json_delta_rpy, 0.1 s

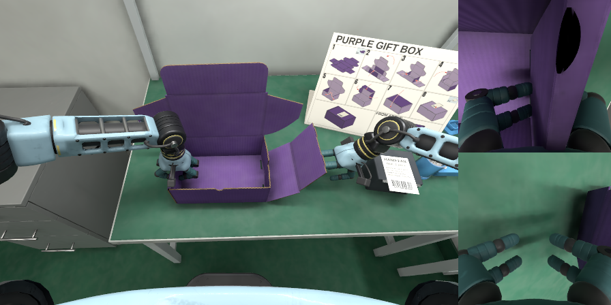R 438 -278 41, 0 47 -88, 0 88 47, 38, tips 19 -27 112, 19 27 111, -19 27 111, -19 -26 111. L 438 154 23, 0 8 -100, -3 100 8, 4, tips 19 11 108, 19 -8 107, -19 -9 107, -19 11 107. Base. Head 0 57. Camera 122 -2 641, 54 0 -84, 0 -100 0

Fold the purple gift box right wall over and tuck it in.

{"right": {"position": {"x": -0.1, "y": 6.9, "z": 10.0}, "rotation": {"roll": 0.1, "pitch": 0.0, "yaw": 0.5}}, "left": {"rotation": {"roll": 0.5, "pitch": 0.0, "yaw": 0.0}, "grip": 0.00}}
